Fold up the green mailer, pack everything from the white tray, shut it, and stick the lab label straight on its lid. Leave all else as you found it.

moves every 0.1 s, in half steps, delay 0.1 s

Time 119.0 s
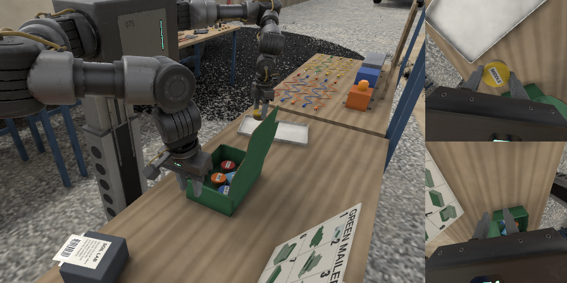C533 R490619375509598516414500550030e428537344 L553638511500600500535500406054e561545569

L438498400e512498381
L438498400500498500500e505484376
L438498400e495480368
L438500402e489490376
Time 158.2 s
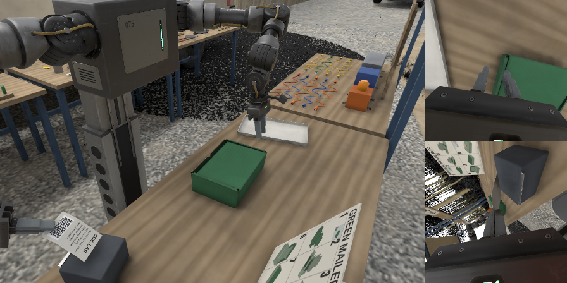C533 R411634360589536529460591510000e349544356 L551641476515599491451500413032e563548533

R568496544500508500500
R582494553500510500500
R592494559500512500500
R594496561500512502500
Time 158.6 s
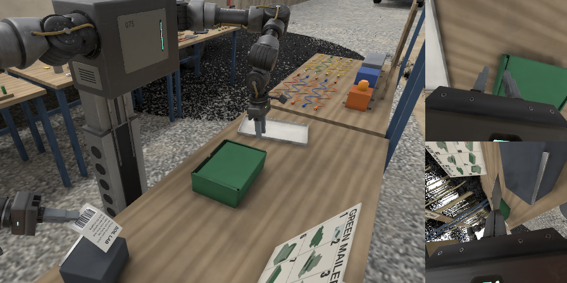C533 R425633368590536524461591512000e349544356 L551641476515599491451500413032e563548533

R592496559500512502500
R592494561500512500500
R592494559500512500500
R592496561500512500500
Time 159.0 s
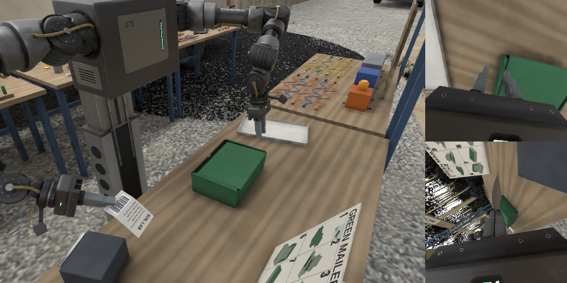C533 R443632379592536516461591516000e353550354 L551641476515599491451500413032e563548533

R592496559500512500500
R590496561502512500500
R590494563502512500500
R586496563500512500500
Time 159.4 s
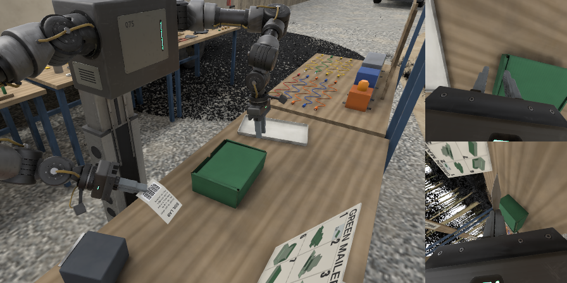C533 R461632391593536509463591519000e362564351 L551641476515599491451500413032e563548533

R583496567500510502500
R581498569500508500500e589614515
R577498571500506500500
R575498573500504500500
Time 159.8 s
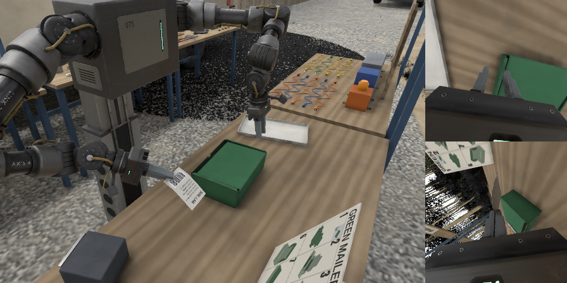C533 R477631404593536503464591521000e376585352 L551641476515599491451500413032e563548533

R571498577500504500500
R567498578
R563500580e583604581
R563498580500502500500e581596589
